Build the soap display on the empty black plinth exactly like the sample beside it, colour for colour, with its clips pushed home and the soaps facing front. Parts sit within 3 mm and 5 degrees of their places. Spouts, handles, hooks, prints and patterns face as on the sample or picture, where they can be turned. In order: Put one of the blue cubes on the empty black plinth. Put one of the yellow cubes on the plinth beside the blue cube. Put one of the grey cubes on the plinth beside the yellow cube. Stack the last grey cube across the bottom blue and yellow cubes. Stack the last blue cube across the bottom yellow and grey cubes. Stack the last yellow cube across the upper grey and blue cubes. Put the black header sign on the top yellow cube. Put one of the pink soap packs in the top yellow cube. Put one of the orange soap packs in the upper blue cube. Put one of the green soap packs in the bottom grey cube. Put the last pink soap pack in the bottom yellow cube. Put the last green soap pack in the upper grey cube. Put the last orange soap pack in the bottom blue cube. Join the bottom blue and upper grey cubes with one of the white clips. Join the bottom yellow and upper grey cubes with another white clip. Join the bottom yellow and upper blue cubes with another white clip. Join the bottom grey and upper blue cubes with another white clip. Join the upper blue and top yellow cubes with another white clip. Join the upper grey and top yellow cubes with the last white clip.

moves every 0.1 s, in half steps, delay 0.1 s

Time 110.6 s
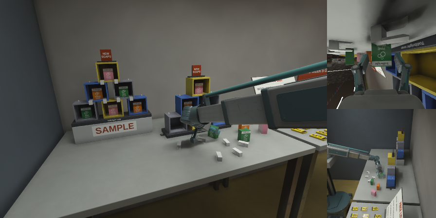C516 R562589445564557552437500578067e537548395

hold
hold
hold
hold
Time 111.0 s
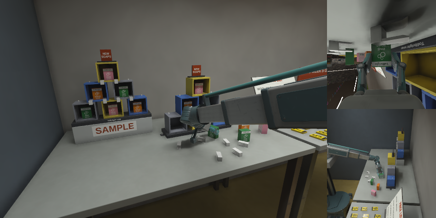C516 R562589445564557552437500578050e537548395

hold
R500500500500500500496
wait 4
R496476500500496500500
R487456499500488500500
R465456497500468500500
R441472497500448500500
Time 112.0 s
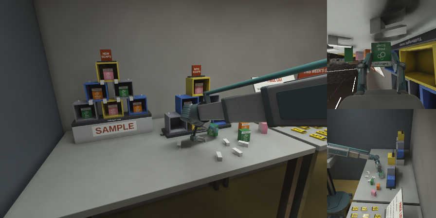C516 R560585446561558554434500575050e537545395

R422488498500434500500
R410492500500428500500
R400490503502424501500
R396486503502424501500
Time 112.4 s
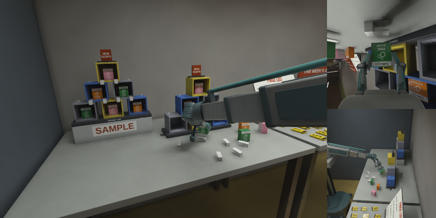C516 R548582446538558572412500547050e538542385

R399488500502424501500
R407490492500424500500
R417496483500424500500
R424498481500426500500
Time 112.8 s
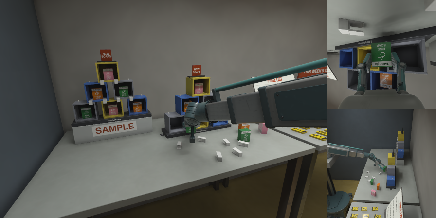C516 R531581445505558582400500505050e540540379

R437500497502440501500
R450500517502458501500
R470502523
R485502516500490500500
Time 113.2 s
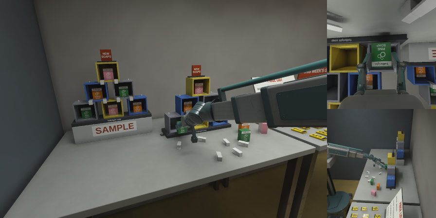C516 R521581445478557579404500473050e545540379

hold
hold
hold
hold
R493500519499500502500
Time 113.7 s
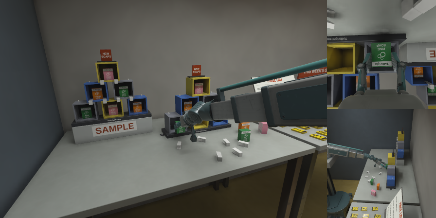C516 R520581447476557578404500471050e545540381

R487502540
R480502563
R477502572
R480500563
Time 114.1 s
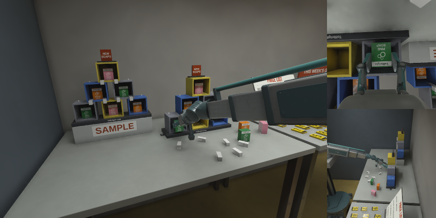C516 R518581453476557578404500471050e543541386

R484502547
R491504529
R494508515
hold
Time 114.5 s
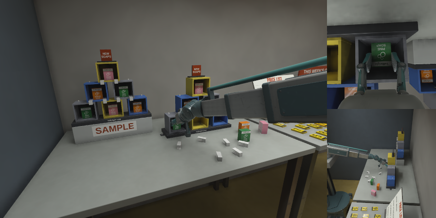C516 R516582461476557578404500471050e540542395

R499504502
hold
hold
R500502500498500499510
R500502500498500499505
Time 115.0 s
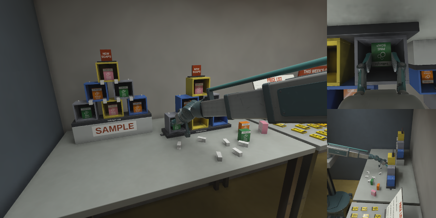C516 R515582461476557578404500471050e540542396

hold
hold
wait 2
R507498481
R513496460
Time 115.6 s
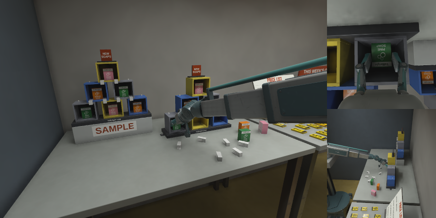C516 R515583461476558578404500471055e540542396

R522492431
R526482416
R525460418
R522438431
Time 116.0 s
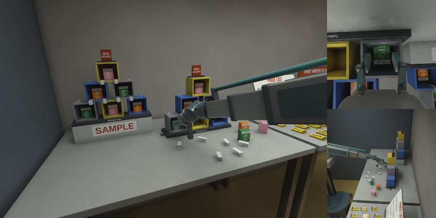C516 R518581453476558578404500471055e543541387

R517432449
R512442462
R507464477
R504482489
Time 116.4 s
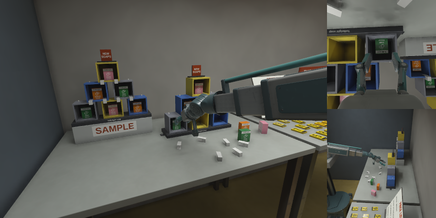C516 R521571442476558578404500471055e546532377

hold
hold
hold
hold
B500496500
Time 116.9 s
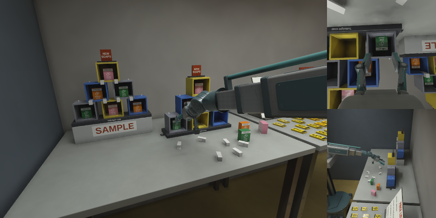C516 R522569441476558578404500471055e547530375

B500488500
B500478500
B500469500
B500461500
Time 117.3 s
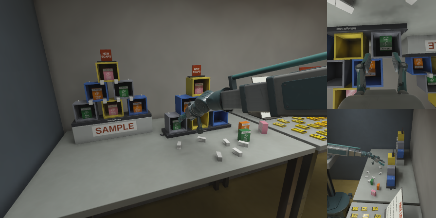C516 R528569443476558578404500471055e551530377

B500454500
B500448500
B500442499
B500437499
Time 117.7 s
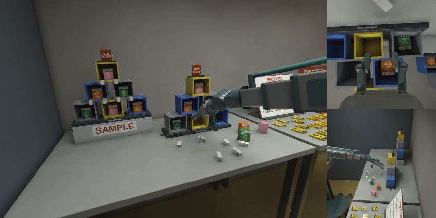C516 R547569449476558578404500471055e570530382

B500433500
B500431500
B500430500
B500429500
